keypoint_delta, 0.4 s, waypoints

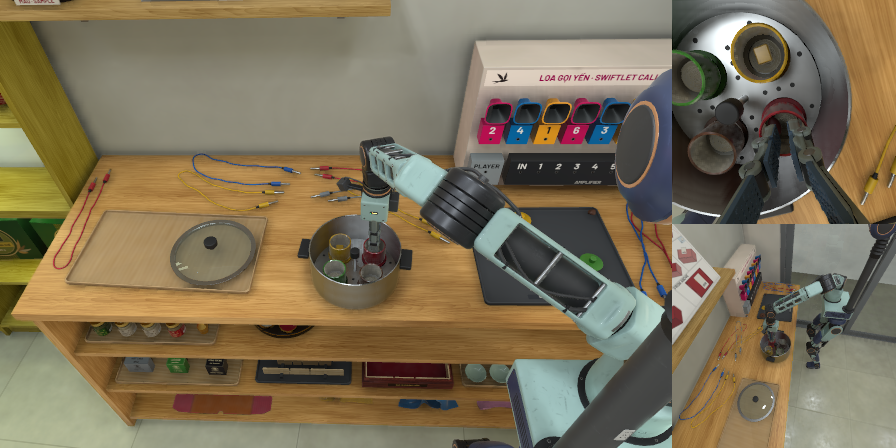R 69 922 797, 0 100 1, 17 -1 98, 12. Base. Camera 1006, -2 73 68, 100 3 0

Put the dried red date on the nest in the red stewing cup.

R486457507
